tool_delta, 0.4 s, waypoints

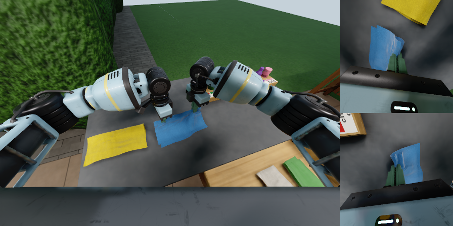R 121 432 360, 3 100 -5, 42 -6 -90, 2. L -33 431 292, 2 100 -5, -42 5 90, 2. Base. Head 0 52. Camera 1298, 0 79 61, 100 0 0

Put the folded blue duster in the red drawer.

R488502437504499509498 L510512436496501509498 B500500500
